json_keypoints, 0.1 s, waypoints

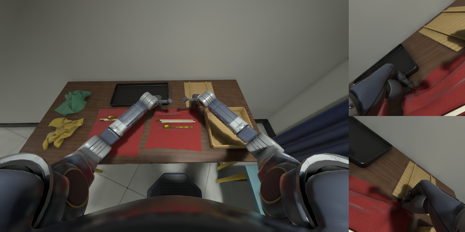R 591 -130 36, 0 6 -100, 100 0 0, 0, tips 14 41 126, 22 47 124, 4 49 126, -12 47 122, -28 48 109. L 583 99 31, -1 -6 -100, -100 0 0, 0, tips 14 -39 126, 22 -49 125, 4 -49 126, -13 -47 121, -27 -49 109. Base. Head 0 57. Camera 104 0 675, 54 0 -84, 0 -100 0
{"right": {"points": [591.5, -137.0, 155.6, 581.2, -130.0, 35.9, 601.2, -130.0, 35.8], "thumb": [13.9, 40.9, 125.8], "index": [21.8, 47.0, 124.5], "middle": [3.5, 48.9, 126.5], "ring": [-12.4, 46.6, 121.6], "little": [-27.6, 48.5, 108.7]}, "left": {"points": [583.2, 106.1, 150.9, 572.6, 99.3, 31.1, 592.6, 99.3, 31.0], "thumb": [14.3, -39.2, 125.6], "index": [22.3, -49.3, 125.3], "middle": [4.2, -49.3, 125.9], "ring": [-12.7, -46.9, 121.3], "little": [-27.5, -48.6, 108.9]}, "base": [0.0, 0.0, 0.000], "head": [0.002, 0.999]}

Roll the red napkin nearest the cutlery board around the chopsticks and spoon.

{"right": {"points": [594.6, -136.2, 146.9, 584.1, -129.1, 27.1, 604.7, -129.2, 27.0], "thumb": [16.4, 56.6, 120.8], "index": [20.6, 41.5, 122.1], "middle": [3.9, 44.2, 123.7], "little": [-27.8, 48.5, 108.7]}, "left": {"points": [585.3, 106.8, 143.5, 574.8, 99.9, 23.7, 594.8, 99.9, 23.7], "thumb": [16.4, -54.0, 120.9], "index": [20.7, -41.6, 122.8], "middle": [4.5, -45.0, 123.6], "ring": [-12.0, -46.6, 121.2], "little": [-27.4, -48.5, 108.9]}, "base": [-0.2, -0.2, 0.000], "head": [0.013, 0.989]}
